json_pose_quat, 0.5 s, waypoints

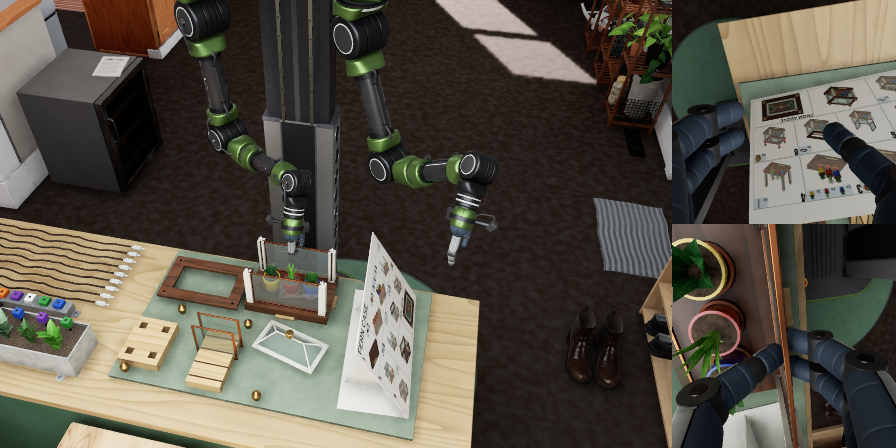R 344 95 984, -14 -1 -99, -99 2 14, 0, tips 0 -7 145, 12 7 146, -12 7 146. L 436 559 1173, 0 0 -100, 97 -24 0, 59, tips 0 39 145, 12 -38 147, -12 -38 147. Base. Camera 1564 462 2301, -71 -14 -69, -21 98 1
{"right": {"position": [0.344, 0.095, 0.984], "rotation": [0.053, 0.699, -0.711, -0.048], "gripper": 0.000, "thumb": [0.000, -0.007, 0.145], "index": [0.012, 0.007, 0.146], "middle": [-0.012, 0.007, 0.146]}, "left": {"position": [0.436, 0.559, 1.173], "rotation": [0.000, -0.788, -0.616, -0.001], "gripper": 0.059, "thumb": [0.000, 0.039, 0.145], "index": [0.012, -0.038, 0.147], "middle": [-0.012, -0.038, 0.147]}, "base": [0.000, 0.000, 0.000]}

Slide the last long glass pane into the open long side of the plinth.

{"right": {"position": [0.343, 0.095, 0.980], "rotation": [0.052, 0.699, -0.711, -0.048], "gripper": 0.001, "thumb": [0.000, -0.010, 0.145], "index": [0.012, 0.009, 0.146], "middle": [-0.012, 0.010, 0.146]}, "left": {"position": [0.435, 0.559, 1.173], "gripper": 0.060, "thumb": [0.000, 0.038, 0.145], "index": [0.012, -0.037, 0.147]}}
